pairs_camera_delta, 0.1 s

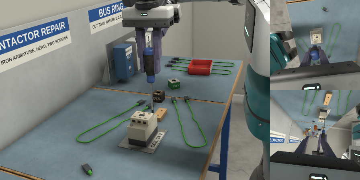R 41 -163 915, -37 74 -56, 89 11 -43, 55. L 44 -62 800, 7 92 40, -92 -9 38, 29. Base. Camera 478, -7 -91 -40

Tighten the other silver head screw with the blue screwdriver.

R: position x=+0 y=+0 z=+0 | L: position x=+1 y=+2 z=+0 rotation rx=+2.1 ry=+25.9 rz=+11.2 grip=-29 | base forward=+0 left=+0 turn_left=+0.0
